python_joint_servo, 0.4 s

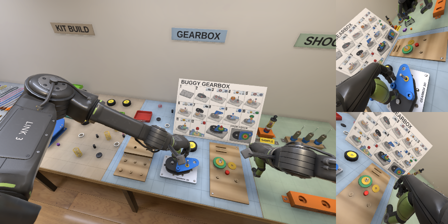R joints 95 60 -117 123 41 -59 82, 458 -232 113, 0 -1 -100, 100 -1 0, 28, tips 16 17 107, 16 77 107, 6 43 74, -10 40 66, -21 39 59. L joints 96 28 -127 108 -139 34 -106, 465 38 65, -1 -1 -100, -78 62 0, 24, tips 15 -28 124, 24 -67 126, 6 -66 125, -10 -40 66, -22 -39 59. Torso joints 447. Base. Camera 106 17 625, 74 16 -65, 21 -98 0
right.servo_j([1.666, 1.039, -2.040, 2.144, 0.709, -1.035, 1.433])
right.gripper.move(0.028)
right.move_thumb(0.016, 0.017, 0.107)
right.move_index(0.016, 0.077, 0.107)
right.move_middle(0.006, 0.043, 0.074)
right.move_ring(-0.010, 0.040, 0.066)
right.move_little(-0.021, 0.039, 0.059)
left.servo_j([1.681, 0.486, -2.211, 1.878, -2.430, 0.593, -1.857])
left.gripper.move(0.024)
left.move_thumb(0.015, -0.028, 0.124)
left.move_index(0.024, -0.067, 0.126)
left.move_middle(0.006, -0.066, 0.125)
left.move_ring(-0.010, -0.040, 0.066)
left.move_little(-0.022, -0.039, 0.059)
torso.move(0.447)
base.move(0.000, 0.000, 0.000)

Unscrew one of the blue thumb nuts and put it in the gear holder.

right.move_thumb(0.015, 0.017, 0.106)
left.servo_j([1.681, 0.488, -2.210, 1.878, -2.429, 0.595, -1.855])
left.gripper.move(0.014)
left.move_thumb(0.015, -0.033, 0.124)
left.move_index(0.024, -0.061, 0.126)
left.move_middle(0.006, -0.061, 0.125)
left.move_little(-0.021, -0.039, 0.059)
